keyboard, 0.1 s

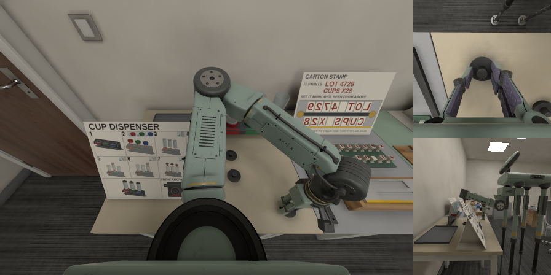R 292 523 122, 0 100 0, -100 0 0, 38. Base. Head 0 50. Camera 555, 0 77 64, 100 0 0

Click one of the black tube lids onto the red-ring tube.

> x25
